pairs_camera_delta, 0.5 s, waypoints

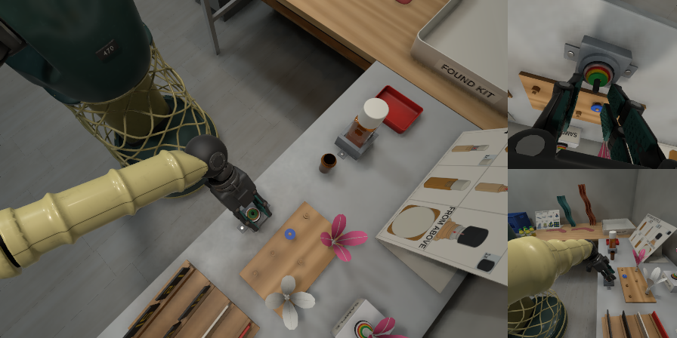R 4 116 723, 43 61 66, 68 -70 20, 36. Camera 784, -5 -34 -94

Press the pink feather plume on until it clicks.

position x=+142 y=+26 z=-14 rotation rx=-7.1 ry=+7.7 rz=-1.6
